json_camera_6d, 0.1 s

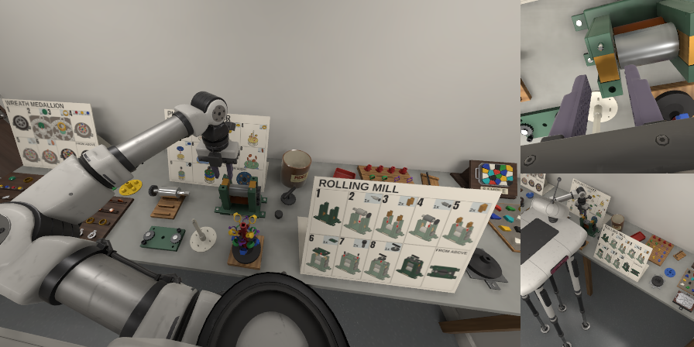R -119 4 566, 0 69 72, 99 9 -8, 34. Base. Head 9 46. Camera 1457, 0 -70 -72
{"arm": {"position": [-0.119, 0.004, 0.566], "rotation": [0.116, -0.716, 0.688, 0.993, 0.086, -0.078], "gripper": 0.034}, "base": [0.000, 0.000, 0.000], "head": [0.149, 0.798]}

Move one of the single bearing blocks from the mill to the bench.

{"arm": {"position": [-0.119, 0.018, 0.581], "rotation": [0.115, -0.717, 0.688, 0.993, 0.085, -0.077], "gripper": 0.034}, "base": [0.000, 0.000, 0.000], "head": [0.147, 0.798]}
